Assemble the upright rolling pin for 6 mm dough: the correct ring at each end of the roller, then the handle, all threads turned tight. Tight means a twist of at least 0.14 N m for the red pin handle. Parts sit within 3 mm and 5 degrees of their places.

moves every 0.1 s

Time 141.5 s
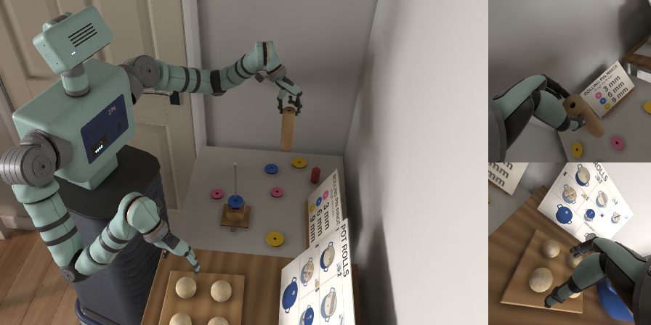C544 R457756421500600500591500458081t513490603i518589604m503590605e385764423 L533721542495597477403501525023t512485604i513437605m505462553e472729595

L461470471500519501500e508481502
L461471472500519501500
L461471471499520501500
L461473471499520501500e511480496
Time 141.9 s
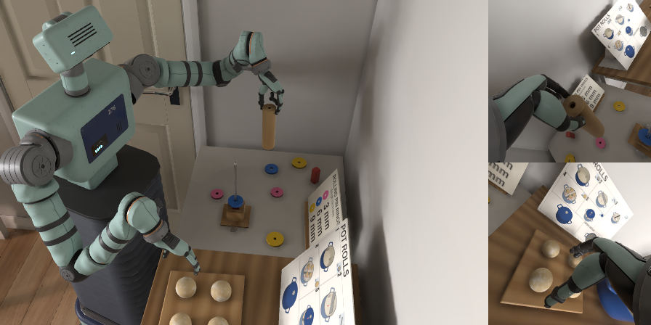C544 R457756421500600500591500458081t513490603i518589604m503590605e384764423 L516709529489597480414501552023t512485604i513437605m505462553e476720596

L460479471499519501500e511485491
L460486470499519501500e509491490
L460495469499519501500e508498486
L461502471499517501500e507504483
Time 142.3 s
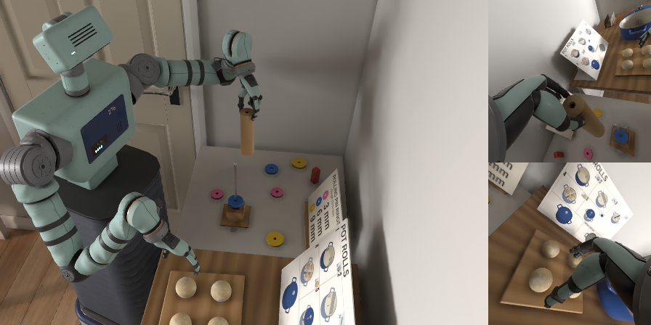C544 R457756421500600500591500458081t513490603i518589604m503590605e385764423 L499706517483597484432501573023t512485604i513437605m505462553e480715592

L469504478500513501500e505506486
L479503486500509501500
L489502492499505501500
L495501497
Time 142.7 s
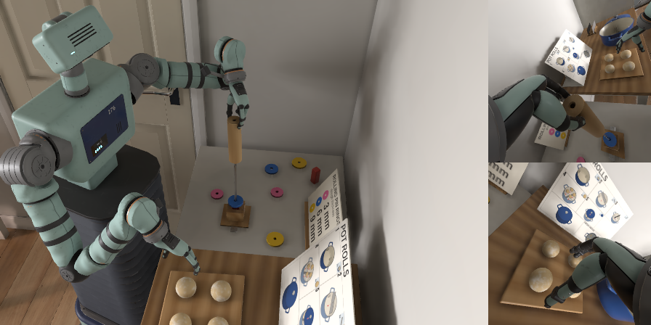C544 R457756421500600500591500458081t513490603i518589604m503590605e384764423 L491708511481597486441500581023t512485604i513437605m505462553e481717588

hold
hold
L498498499
hold
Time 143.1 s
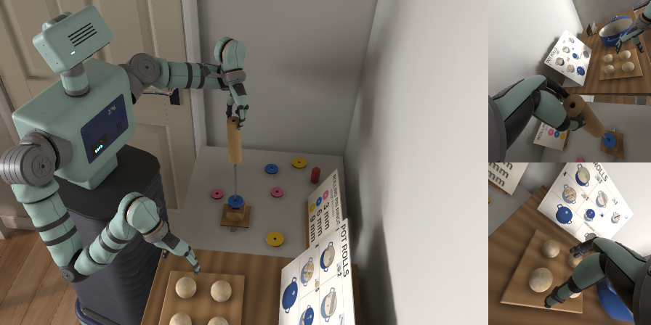C544 R457756421500600500591500458081t513490603i518589604m503590605e384764423 L491708511480597485441500581023t512485604i513437605m505462553e481718588

L499498500
L500500501
L500503501
L500504501
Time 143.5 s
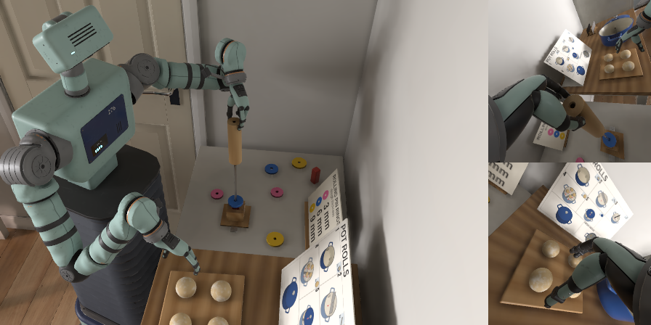C544 R457756421500600500591500458081t513490603i518589604m503590605e384764423 L492709511480597485441500581023t512485604i513437605m505462553e480719588

L500503500
L499503500
L498504500
L498504500
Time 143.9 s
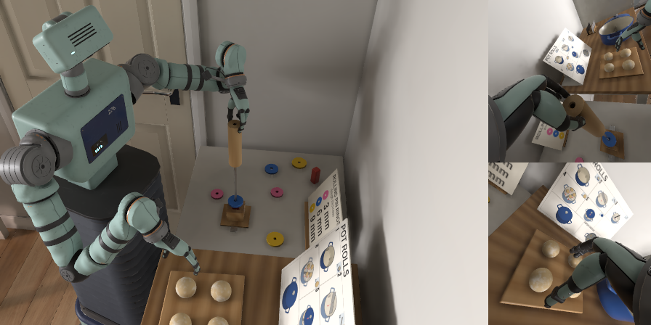C544 R457756421500600500591500458081t513490603i518589604m503590605e384764423 L492712511480597485441500581023t512485604i513437605m505462553e479721588

L499503500
L499502500
hold
hold
hold
